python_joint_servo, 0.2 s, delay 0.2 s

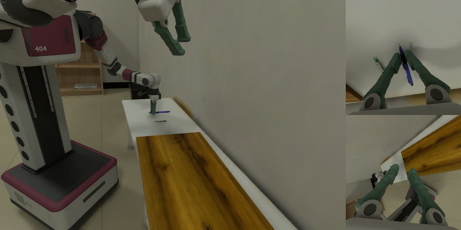R joints 89 17 42 63 -103 35, 632 -55 487, 12 69 -72, 2 -72 -69, 24. L joints -13 39 101 39 -87 47, 271 454 35, 0 0 -100, -69 72 0, 9. Torso joints 484. Camera 798 -448 510, -36 83 -43, 90 43 7
right.servo_j([1.547, 0.303, 0.734, 1.101, -1.795, 0.604])
right.gripper.move(0.024)
left.servo_j([-0.223, 0.686, 1.769, 0.678, -1.513, 0.822])
left.gripper.move(0.009)
torso.move(0.484)

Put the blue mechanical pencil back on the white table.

right.servo_j([1.547, 0.303, 0.732, 1.101, -1.794, 0.604])
left.servo_j([-0.204, 0.628, 1.684, 0.621, -1.464, 0.776])
left.gripper.move(0.000)
